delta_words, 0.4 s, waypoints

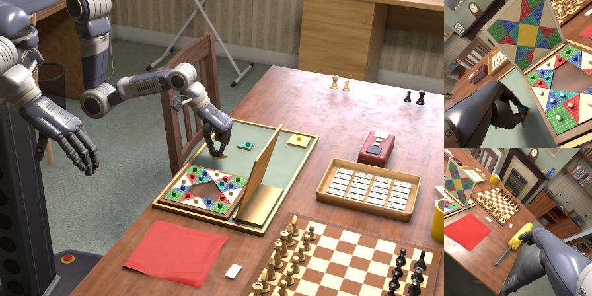R -294 662 1070, 0 100 0, 97 0 -25, 96, tips 15 -12 123, 21 106 124, 4 106 125, -13 107 122, -28 104 102. L 3 952 1605, 0 100 0, -93 0 36, 1, tips 15 -35 125, 16 -57 126, 6 -44 65, -10 -41 58, -21 -40 53. Base. Camera 1024, 1 51 86, 100 -2 0

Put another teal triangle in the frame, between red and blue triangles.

L left 35 near 89 cw 25 close 1t501491497i501510497m500500500r500501501l500500500 B500500500
